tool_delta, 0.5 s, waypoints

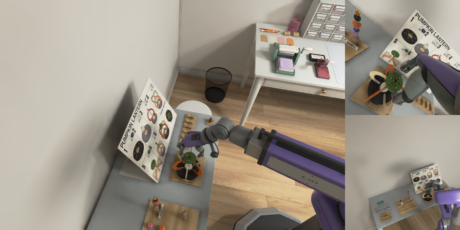R 85 917 521, 1 100 -1, -97 1 24, 65, tips 15 7 122, 24 87 123, 6 87 123, -9 31 78, -18 32 70. Base. Camera 1070, 1 78 63, 100 -1 0

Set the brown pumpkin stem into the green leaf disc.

R400481526499501529469t500514500i500480500m501483500r500500500l500500500 B500500500
